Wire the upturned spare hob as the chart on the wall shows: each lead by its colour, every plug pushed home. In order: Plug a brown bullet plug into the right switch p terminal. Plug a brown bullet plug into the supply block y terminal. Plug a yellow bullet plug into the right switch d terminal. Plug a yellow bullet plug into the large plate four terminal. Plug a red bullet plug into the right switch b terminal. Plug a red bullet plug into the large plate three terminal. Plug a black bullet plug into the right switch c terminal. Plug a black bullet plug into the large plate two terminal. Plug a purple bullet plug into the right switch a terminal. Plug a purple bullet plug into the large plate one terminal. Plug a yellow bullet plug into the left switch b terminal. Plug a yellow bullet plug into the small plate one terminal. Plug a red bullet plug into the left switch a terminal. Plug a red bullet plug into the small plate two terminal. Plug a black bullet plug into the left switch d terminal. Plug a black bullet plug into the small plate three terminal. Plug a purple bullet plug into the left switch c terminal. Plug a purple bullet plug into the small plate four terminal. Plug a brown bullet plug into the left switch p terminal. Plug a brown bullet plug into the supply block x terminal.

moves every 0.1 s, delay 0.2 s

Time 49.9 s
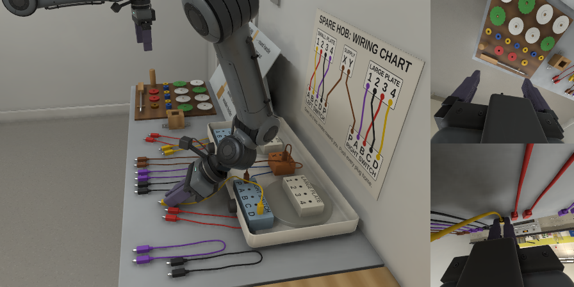C533 R477641409427568505493500400011e506523390 L441593562500600500540500409094e355548537

hold
R501495500500495500500
R503491500500489500500
R506494503500485500500
R506501505500483501500
R504506504500487501500
R502507501500493500510
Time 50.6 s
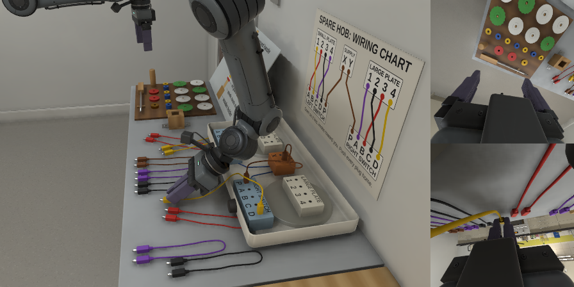C533 R479639409427568492510500401011e509522392 L441593562500600500540500409094e355548537

R500504498500497500506
hold
hold
R500500501
hold
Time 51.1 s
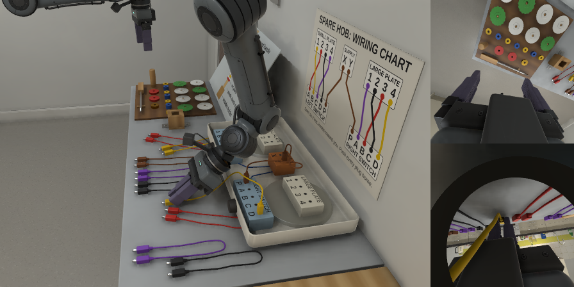C533 R479641410428568485521500402011e510525399 L441593562500600500540500409094e355548537

hold
hold
R504492502e505493499
R508485504
R510484503
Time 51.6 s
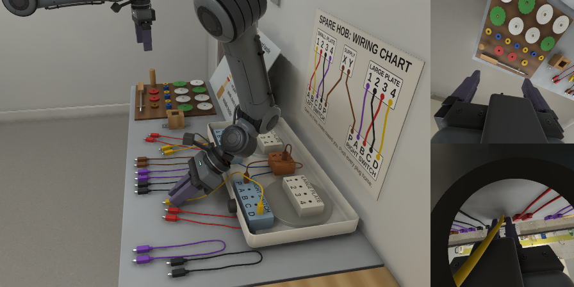C533 R479641410428568485520500402017e510525399 L441593562500600500540500409094e355548537

R507487502500500500500
R504492502
hold
hold
hold
